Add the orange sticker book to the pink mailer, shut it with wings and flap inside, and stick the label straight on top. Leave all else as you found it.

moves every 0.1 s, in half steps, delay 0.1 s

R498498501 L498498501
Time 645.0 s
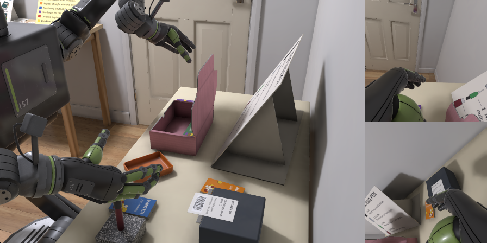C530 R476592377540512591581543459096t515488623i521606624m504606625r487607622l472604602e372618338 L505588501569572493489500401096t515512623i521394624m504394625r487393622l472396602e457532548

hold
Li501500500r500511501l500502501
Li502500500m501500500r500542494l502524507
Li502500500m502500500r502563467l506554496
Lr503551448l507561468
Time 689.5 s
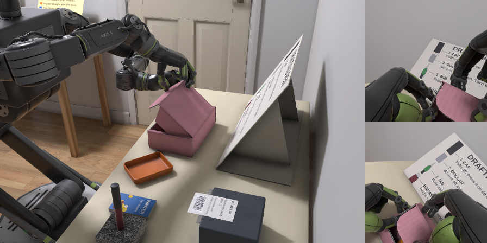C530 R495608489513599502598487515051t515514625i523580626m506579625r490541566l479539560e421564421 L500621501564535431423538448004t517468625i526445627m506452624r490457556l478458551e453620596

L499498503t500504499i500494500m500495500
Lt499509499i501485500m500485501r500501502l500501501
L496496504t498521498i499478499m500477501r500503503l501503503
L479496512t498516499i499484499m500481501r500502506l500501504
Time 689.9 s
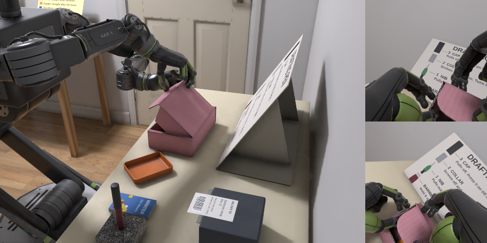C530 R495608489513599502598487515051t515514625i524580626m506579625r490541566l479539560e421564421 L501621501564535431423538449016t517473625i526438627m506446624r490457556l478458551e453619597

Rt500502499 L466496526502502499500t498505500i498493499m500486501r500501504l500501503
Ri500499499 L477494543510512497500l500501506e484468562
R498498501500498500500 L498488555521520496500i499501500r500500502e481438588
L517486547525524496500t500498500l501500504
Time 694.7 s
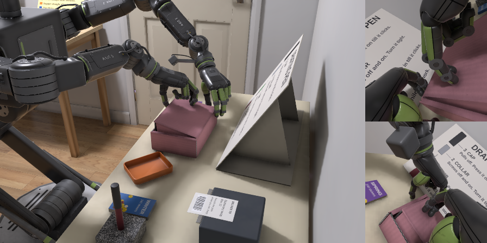C530 R497623487518598503597482513057t517509625i523581626m506581626r490540563l479539557e421573419 L523633490510597476463526589048t515485624i524422625m506422625r490460566l479461560e466556573

R482520509496498524500t499507499i500494499m500494499e512496521
R485520505496498520500t499496499i501503500m500506500r500500502l500500502
R490512503499500512500t499494500i501506501m500508501r500499503l500499503
Ri501507501m501509501r500499503
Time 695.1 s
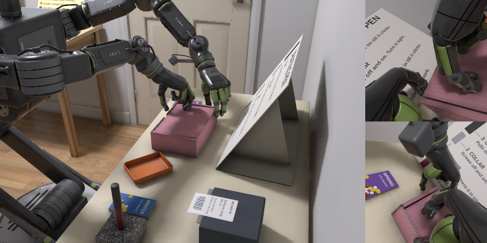C530 R493626489502600500599499513047t515516624i523577625m506577624r490540562l479539556e424571422 L523633491510597476463526589048t515485624i524422625m506422625r490460566l479461560e466556573

R495502503i501506501m501507501r500500502l500500502 L504494504
R495492503 L511490508
R492476502i501505500m500504501r500501502 L512480510e499498507
R488462499i501500500m500501501l500500501 L506472508e498496510
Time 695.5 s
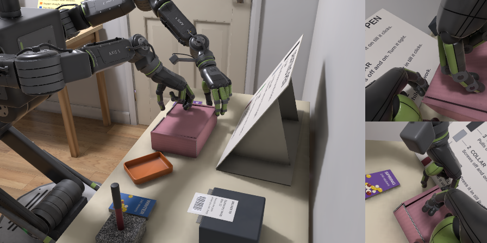C530 R492625489500600500599500513056t515512624i524583626m507583625r490540565l479539559e423570422 L524632491510597476463526589048t515485624i524422625m506422625r490460566l479461560e466556573

R489470496i500498500m500498500 L500476504e499498507
R494488496i500497500m500497500 Le501502502
Rm500497499
hold
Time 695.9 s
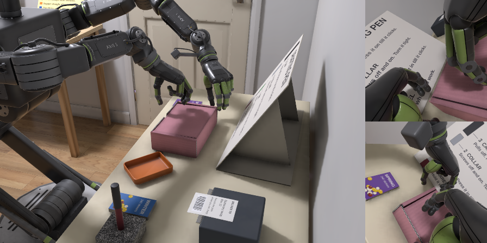C530 R491620489500600500599500513056t515512624i524582626m507583626r490540566l479539560e423568422 L525628492510597476463526589048t515485624i524422625m506422625r490460566l479461560e465556575

hold
Rt501498501i499503501m499495499
Rt500491501i496510501m498482489
Rt501484500i494518499m499469472
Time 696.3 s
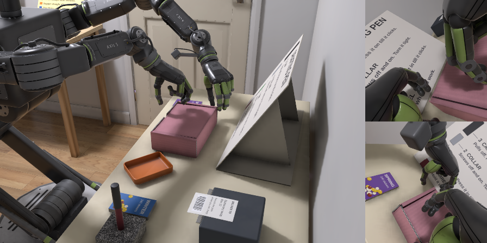C530 R491620489500600500599500513055t515511624i524582626m506580625r490540566l479539560e423567422 L526628492510597476463526589048t515485624i524422625m506422625r490460566l479461560e465556575

Rt500482499i493516498m500470459
Rt501488499i495510498m502482467
Rt500491498m501494482
Ri499503500m500498493
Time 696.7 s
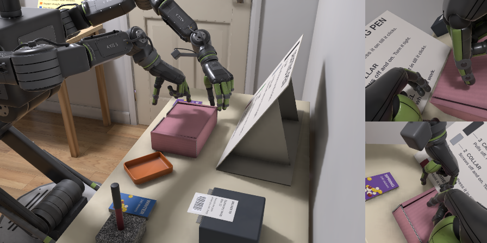C530 R491620489500600500599500513066t515492624i516601625m506545584r490540566l479539560e423567422 L526628492510597476463526589048t515485624i524422625m506422625r490460566l479461560e465556575

Ri500503499m500500494
Ri500503499
hold
hold
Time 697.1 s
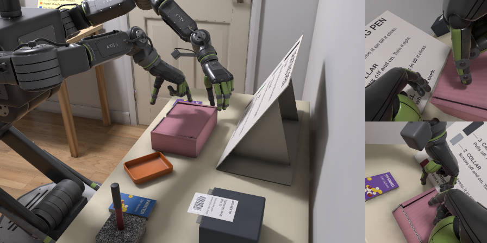C530 R491620489500600500599500513072t515488623i516605624m506544575r490540566l479539560e423567422 L526628492510597476463526589048t515485624i524422625m506422625r490460566l479461560e465556575

hold
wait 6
R499494476499502494500t500504501i500496501 L496480500500506500500t500498500i500502500m500502500
R499488449499506485500t500517502i500481502 L491462500497514499500t500488500i500512500m500512500e501506515
R499482422497508477500 L483454493497520499500m500512500e501512520
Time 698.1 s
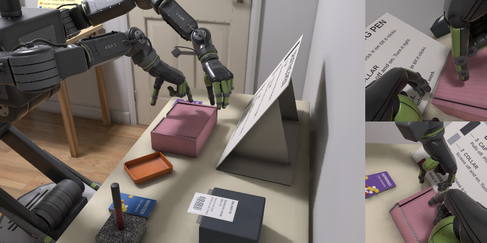C530 R492619483505600500599495511063t515493624i516599625m506544574r490540566l479539560e420568418 L525624492509596474468527591041t515482624i524425625m506425625r490460566l479461560e465555577

R499480404497510472500t499513500i499486500 L475458486497524499500t500489500i500512500m500512500e503512510
R500480397498512470500t499509500i499488500 L469466473496522500500t500496500i500505500m500505500
R500480393497512468500t500510500i500488500 L463478467496520500500t500497500i500504500m500504500
R503482394496512469500t500512500i500488500e433516442 L463488467497516499500t500499500i500501500m500501500
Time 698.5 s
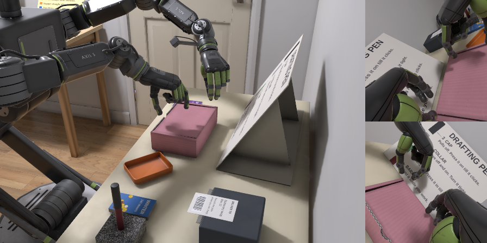C530 R493615465524597497597476504040t515508625i515581625m506544574r490540566l479539560e410569407 L520618488505596471481529594020t515472625i524436625m506436625r490460566l479461560e465557578

R502486396496512470500t500510500i500488500 L471490472497512499500t500495499i500503499m500503499r500500499l500500499
R501490399496512470500t500509500i500495500 L483492484t500498500i500501500m500501500r499500500l500501500
R503494403496512470500t500509500i500495500 Lt500494498i499503499m500503499r500500499l500500499
R504500404496510470500t500502499i500495499r500500499 L498498501500500500500t500500501i500499500m500499500r500500501l500500501
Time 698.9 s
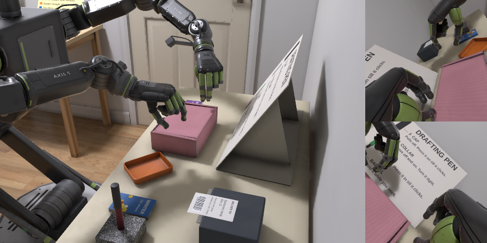C530 R494613442545589491589455497022t515520625i515570626m506544574r490540566l479539560e396574395 L515616483504595470488531594015t515469624i524438625m506439625r490460565l479461559e466557576

R503506407497510472500t500504500i500497500r499500500e446536473 Lt500501500
R502510410497510472500t500503499i500497499e453534481 Le501500497
R503514411497510472500t501508499i501494499m500500498r500500498l500501498 Lt500501500
R502518414497510472500t500502500i500498500m501500500r501500500l501500500 Ll500500499
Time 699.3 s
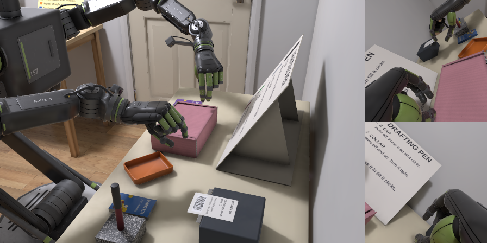C530 R496614421561578486577437492014t515526624i515566625m506544574r490540566l478539560e384582389 L515616483504595470488531594016t515469624i524438625m506438625r490460566l479461560e466557576

R503520416498510474500t500504499i500496499m500500499r500500499l501500499
R505520415498510474500t500498501i499504501m500500501r500500501l500500501
R504520418496510473500e483540502
R504522418496510473500m500500501r500500501l500500501
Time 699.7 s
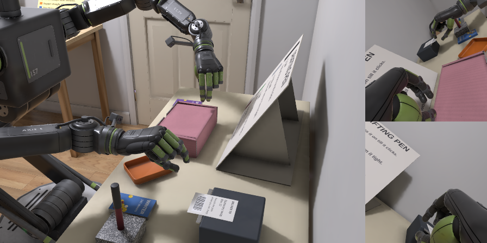C530 R498618402574565480563424487011t515528624i515565625m506544573r490540565l479539559e376592387 L515616483504595470488531594016t515469624i524438625m506438625r490460566l478461559e466556576

R504520418496510475500t500499500
R504516431498508479500
R503508452498506483500
R500504478497504490500 L499498503
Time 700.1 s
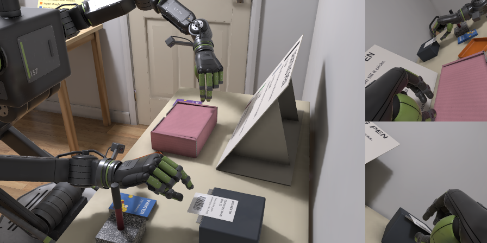C530 R499623384582550474548413485014t515527624i515567626m506544574r490540566l479539560e374602389 L515616483504595470488530594016t515469624i524438625m506438625r490460566l478461559e466556576

R499498494
hold
R499496503
hold
hold
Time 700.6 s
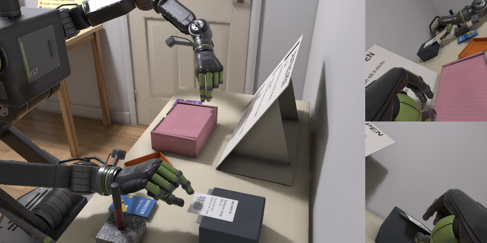C530 R499623383583548472546413485014t515527624i515567626m506544574r490540566l479539560e375602389 L515617483504595470488531594016t515469624i524438625m506438625r490460566l478461559e466556576

hold
R498496505
hold
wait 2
R508500498t500506500i500494500
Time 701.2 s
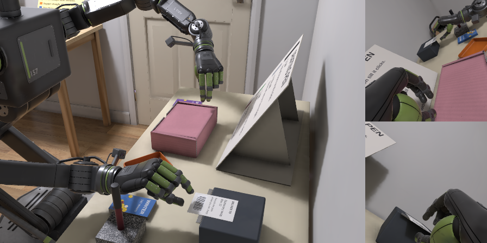C530 R499623383583548472546413485014t515527624i515567626m506544574r490540566l479539560e375602389 L515617483504595470488531594016t515469624i524438625m506438625r490460566l478461559e466556576

R517502494502500499500
R521502492i501494500
R519500493t500505500i501494500
R518498496t500504500i501494500e525498505
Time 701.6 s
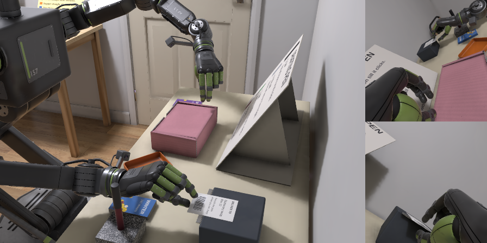C530 R502624382583549473546413484006t515532624i515561626m506544574r490540566l479539560e377604390 L515617483504595470488531594016t515469624i524438625m506438625r490460566l478461559e466556576

R516498496t500505500i501494500
R510496497t500505500i501494500
Rt500505500i500496500
Rt500505500i500499499
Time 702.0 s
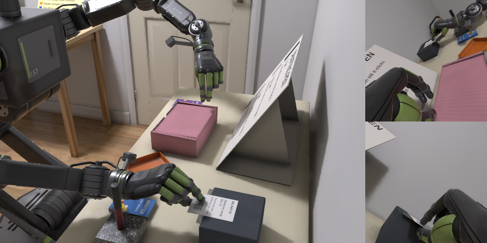C530 R506624380583548473546413484000t515537625i517555626m506544574r490540566l479539560e381603391 L515616483504595470488531594016t515469624i524438625m506438625r490460566l478461559e466556576

R501496502t500504499i501494498
R506480499t500507497i501490496m500500498r500500498l500500498
R511460499t501510496i502488496m500500497r500500497l501500497
R512442501t501511496i501492497m500500497
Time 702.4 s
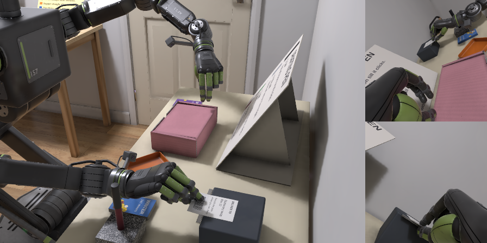C530 R506622380583548473546412484000t515539625i517550625m506544574r490540566l479539559e381603391 L515616483504595470488531594016t515469624i524438625m506438625r490460566l478461559e466557576

R511430508t501514496i501491497m500500497r500500497l501501497
R505440542500502496500i501492497m500500497r500500497
R494462577501504493500t501514496m500500497l500500498e509488500
R487486600501504493500i502490496m500500497r500500497l500500498e511498504
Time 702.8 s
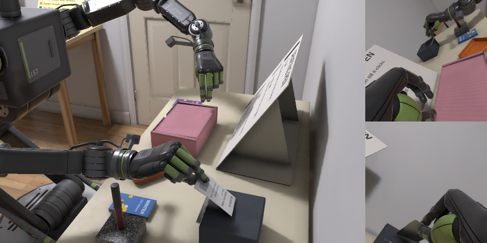C530 R508610383584548472545412484000t515539625i517550625m506544569r490540562l479540556e382599391 L515617483504595470488531594016t515469624i524438625m506438625r490460566l478461559e466556576

R484498606501504493500
R483502609504504494500t502512496i502488496m500500497r500501497l500501498
R483502609503504492500
R483502609503504492500m500500497r500501498l500501498e537526524
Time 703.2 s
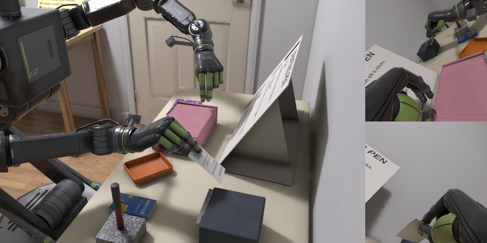C530 R505609405585544471540410481000t515541624i517551626m506544566r490540559l479540553e385601392 L515617483504595470488531594016t515469624i524438625m506438625r490460566l478461559e466556576

R483502609503504492500e541526529
R483500609503504492500e547530537
R483502609503504492500m500501499r499501499l500501499e548536543
R485500608501504493500e552536550
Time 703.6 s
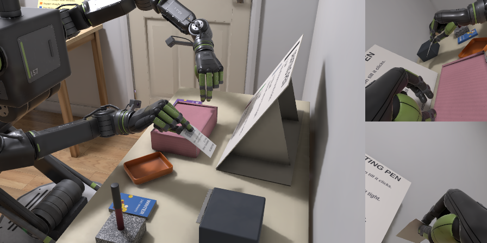C530 R502610429587539469533408478000t515541624i517551625m506544563r490541557l478541551e394607399 L515616483504595470488531594016t515469624i524438625m506438625r490460566l478461559e466556576

R483502609501504493500e553536556
R482502607503504492500e552536564
R482502607502504490500e551536571
R486504606503504492500e547534577
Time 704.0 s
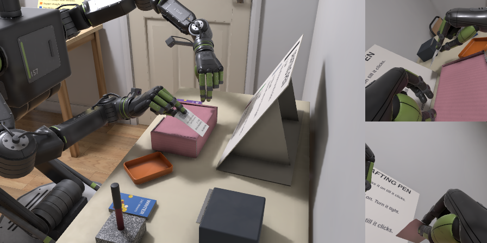C530 R498610452588535467528407475000t515541624i517551625m506545563r490542556l478542551e405615411 L515617483504595470488531594016t515469624i524438625m506438625r490460566l478461559e466556576

R487508600501502493500e544530579
R495520583500502496500e532526569
R503532559
R500536531502500499500
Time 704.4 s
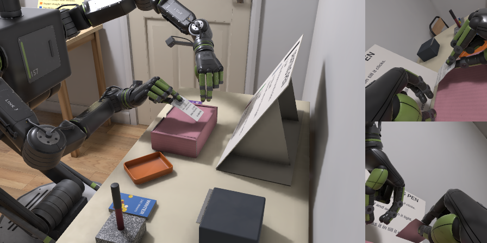C530 R496613473588531465522406474000t515541624i517551625m506545563r490542556l478542551e414621427 L515617483504595470488531594016t515469624i524438625m506438625r490460566l478461559e466557576

R493534513
R492520502
hold
hold
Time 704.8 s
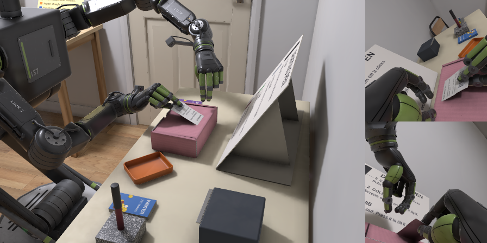C530 R495620478589531465522406473000t515541624i517551625m506545563r490542556l478542551e414625432 L515617483504595470488531594016t515469624i524438625m506438625r490460566l478461559e466557576

hold
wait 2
R498496496
Rt503513496i502489496r500501500
hold
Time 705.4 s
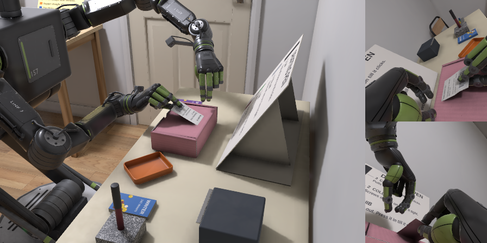C530 R495620477589531465522406473000t515541624i517551625m506545563r490542556l478542551e413625431 L515617483504595470488531594016t515469624i524438625m506438625r490460566l478461559e466557576

R497498499
hold
L496498497
R496498497501498502500 L493500481
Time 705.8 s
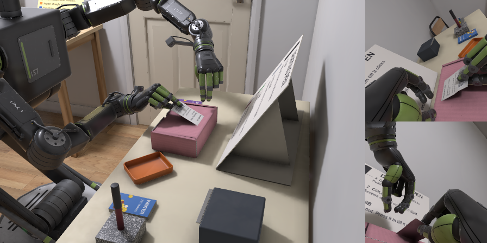C530 R495620477589531465522406473000t515541625i517551626m506545563r490543556l478542551e413625431 L515617483504595470488531594016t515469624i524438625m506438625r490460566l478461559e466557576

R496498496502494504500 L485506461
R497498495504494507500 L477510440
R497500495505496511500 L474514430
R499498498505496515500 L477522440
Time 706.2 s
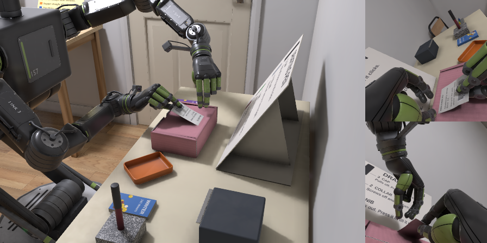C530 R495620477588535469527408472000t515541625i517551626m506545563r490543556l478542551e412625429 L512619474503595470488531594016t515469624i524438625m506438625r490460566l478461559e466557570

R501498497507498519500e503488492 L486530462
R504498498511500526500 L494528483
R504498498511500530500 L496520496499502498500
R500498500508500521500 L498510501
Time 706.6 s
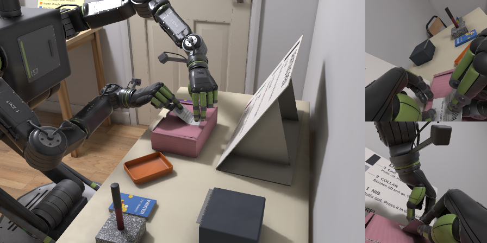C530 R496621476581551473542416467000t515541625i517551626m506545563r490543556l478542551e413623428 L510624467504595470488531594015t515468624i524437625m506438625r490460566l478461559e467560563

R500498500 L498508501500500500500
R500500500501500502500
hold
Lt499503501
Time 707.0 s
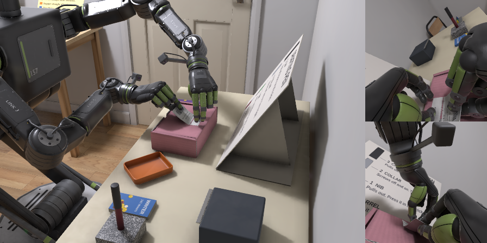C530 R496621476578557474548419465000t515541625i517551626m506545563r490543556l478542551e413623428 L510625467504595469488531594014t515467624i524437625m506438625r490460566l478461559e467561563

hold
Lt499504501
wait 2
R500500500 Lt499504501
Lt499505501
